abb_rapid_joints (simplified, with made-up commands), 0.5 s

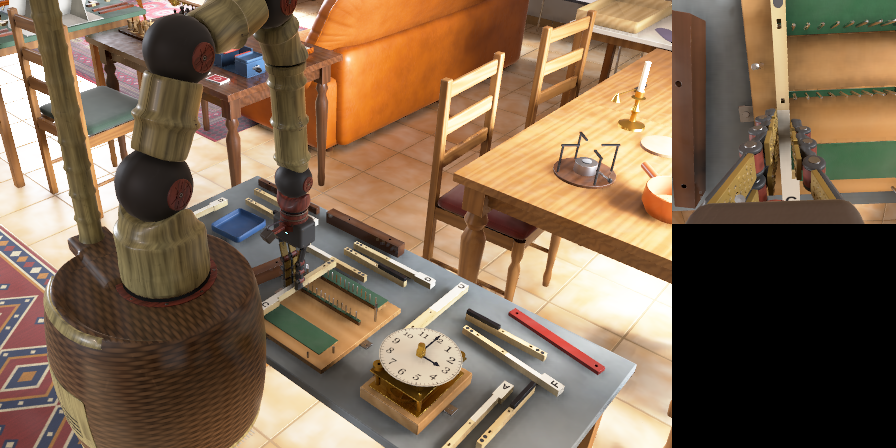R joints -16 23 47 106 0 5 8, 402 110 68, -1 0 -100, 14 -99 0, 12. Torso joints 340. Base. Camera -385 -969 1095, 54 64 -54, 77 -64 2
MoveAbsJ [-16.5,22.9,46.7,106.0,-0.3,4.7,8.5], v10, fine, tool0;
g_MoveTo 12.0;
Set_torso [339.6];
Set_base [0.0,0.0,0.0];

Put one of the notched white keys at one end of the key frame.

MoveAbsJ [-16.5,24.4,47.2,104.8,-0.5,3.6,8.8], v30, fine, tool0;
g_MoveTo 0.0;
Set_base [0.1,0.0,0.0];
